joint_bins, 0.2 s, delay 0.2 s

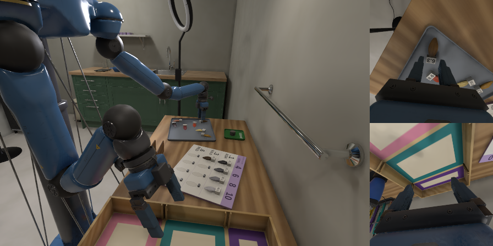R joints 15 5 137 0 -114 0, 462 -316 189, 44 -12 -89, 25 97 0, 94. L joints 48 43 51 0 -94 164, 478 654 44, 0 0 -100, 53 -85 0, 38. Torso joints 638. Base. Camera 539 -617 540, -13 91 -39, 99 15 2

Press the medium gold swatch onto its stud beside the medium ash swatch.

128 128 128 128 128 128 255 129 127 127 129 131 128 33 128 128 128 128
